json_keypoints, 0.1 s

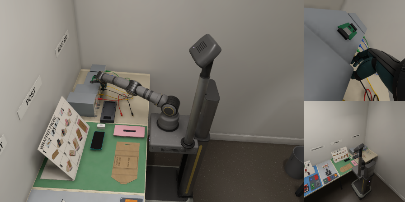R 545 -387 57, -2 0 -100, -6 -100 0, 22, tips 13 22 104, 20 57 105, 5 57 105. Base. Camera 242 1213 1314, -4 -76 -65, -100 -2 8
{"arm": {"points": [547.4, -387.1, 177.2, 546.4, -366.1, 57.2, 543.8, -408.3, 57.3], "thumb": [12.6, 21.8, 104.2], "index": [20.3, 56.5, 105.2], "middle": [5.4, 56.8, 104.9]}, "base": [0.0, 0.0, 0.000]}

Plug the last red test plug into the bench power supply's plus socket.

{"arm": {"points": [528.6, -386.6, 199.7, 532.8, -365.9, 79.7, 530.2, -408.2, 79.8], "thumb": [12.7, 21.1, 104.5], "index": [20.3, 56.5, 105.1], "middle": [5.6, 56.9, 105.0]}, "base": [0.1, 0.1, 0.000]}
